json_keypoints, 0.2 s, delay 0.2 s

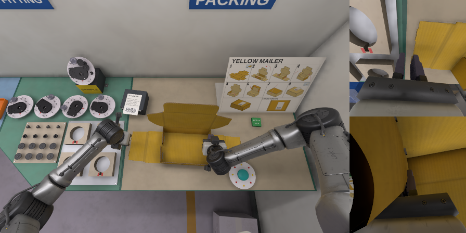R 365 -217 66, 67 -16 -72, 24 97 1, 2. L 433 193 67, 0 0 -100, -33 -94 0, 16. Base. Head -11 69. Camera 216 -11 835, 36 -7 -93, -20 -98 0
{"right": {"points": [283.8, -197.1, 153.0, 361.8, -227.4, 66.3, 367.3, -205.8, 66.5]}, "left": {"points": [433.2, 193.0, 186.8, 427.3, 175.9, 66.8, 439.3, 210.2, 66.8]}, "base": [0.0, 0.0, 0.000], "head": [-0.199, 1.198]}

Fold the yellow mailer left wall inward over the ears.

{"right": {"points": [280.5, -196.5, 145.3, 360.2, -227.1, 60.4, 365.1, -207.8, 60.4]}, "left": {"points": [431.2, 193.5, 139.4, 427.7, 183.9, 19.4, 434.6, 203.1, 19.4]}, "base": [0.0, 0.1, 0.000], "head": [-0.202, 1.197]}
